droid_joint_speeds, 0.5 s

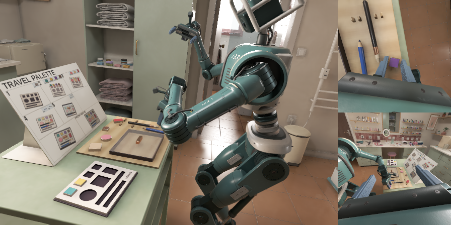R joints 50 47 1 111 -58 85 -38, 391 -196 413, 15 96 -24, 95 -8 29, 110. L joints 54 27 -70 118 -134 96 57, 403 41 29, 29 -12 -95, -37 -93 0, 34. Torso joints 344. Base. Camera 191 988 460, 18 -91 -37, -97 -22 8

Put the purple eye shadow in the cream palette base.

[0.00, 0.00, 0.00, 0.00, 0.00, 0.00, 0.00, 0.00, 0.02, 0.00, 0.02, 0.01, 0.02, 0.03, 0.01, 0.82, 0.000, 0.000, 0.000, 0.000]
